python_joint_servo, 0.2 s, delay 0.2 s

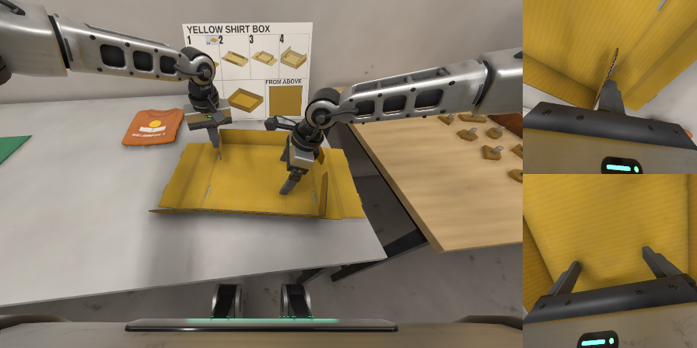R joints 100 32 -116 104 -82 54 -18, 423 -65 17, 2 26 -97, 100 -8 0, 110. L joints 106 23 -123 79 -69 68 -114, 518 139 47, 0 1 -100, -31 95 1, 0. Torso joints 334. Base. Head 0 52. Camera 114 0 401, 62 0 -78, 0 -100 0
right.servo_j([1.744, 0.554, -2.020, 1.823, -1.425, 0.938, -0.309])
right.gripper.move(0.110)
left.servo_j([1.855, 0.400, -2.148, 1.379, -1.207, 1.195, -1.998])
left.gripper.move(0.000)
torso.move(0.334)
base.move(0.000, 0.000, 0.000)
head.move(0.001, 0.899)

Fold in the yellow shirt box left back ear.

right.servo_j([1.731, 0.550, -2.027, 1.816, -1.434, 0.928, -0.311])
left.servo_j([1.803, 0.284, -2.110, 1.276, -1.206, 1.211, -2.058])
head.move(0.003, 0.898)
